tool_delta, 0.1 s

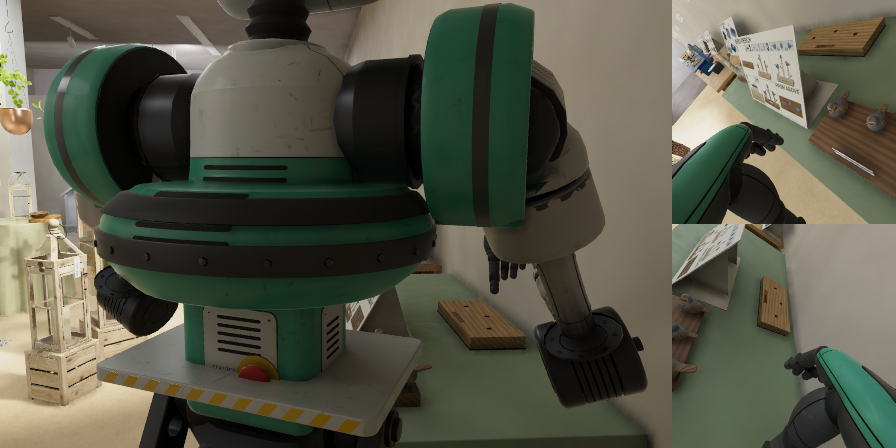R 298 225 900, 0 100 0, 36 0 93, 96, tips 15 -12 123, 21 106 124, 4 106 125, -13 107 122, -28 104 102. L -61 279 1079, 0 100 0, -36 0 -93, 96, tips 15 12 123, 21 -106 124, 4 -106 125, -13 -107 122, -28 -104 102. Base. Camera 1309, 0 13 99, 100 0 0

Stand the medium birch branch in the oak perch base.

R500501500 L500499501 B487545486
